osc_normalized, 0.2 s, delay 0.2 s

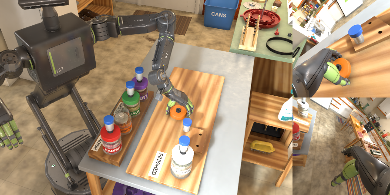R 359 -352 281, 0 0 -100, 100 0 0, 96, tips 15 -12 123, 21 106 124, 4 106 125, -13 107 122, -28 104 102. L 501 311 26, 0 0 -100, -75 -66 0, 85, tips 15 3 124, 21 -96 125, 4 -98 125, -13 -97 121, -28 -94 107. Base. Camera 1112 -414 991, -56 48 -68, 65 76 0

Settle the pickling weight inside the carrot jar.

[0.000, 0.000, 0.000, 0.000, 0.000, 0.000, -1.00, 0.000, 0.000, 0.000, 0.000, 0.000, 0.000, 0.000, 0.000, 0.000, 0.000, 0.000, 0.000, 0.000, 0.000, 0.000, 0.002, 0.002, 0.048, 0.000, 0.000, 0.000, -0.87, 0.000, 0.000, 0.000, 0.000, 0.000, 0.000, 0.000, 0.009, 0.001, 0.000, 0.000, 0.000, 0.000, 0.000, 0.000, 0.000, 0.000, 0.000]
